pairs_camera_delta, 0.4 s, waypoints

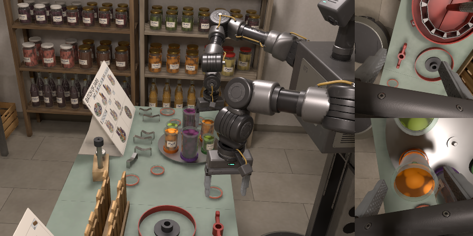R 138 22 1762, -4 87 50, -97 8 -22, 94. L 129 196 1063, -4 87 50, -100 1 -9, 87. Base. Camera 993, 4 -87 -50

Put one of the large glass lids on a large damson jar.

R: position x=+0 y=-11 z=-6 grip=-1 | L: position x=+0 y=+0 z=+0 | base forward=+0 left=+0 turn_left=+0.0
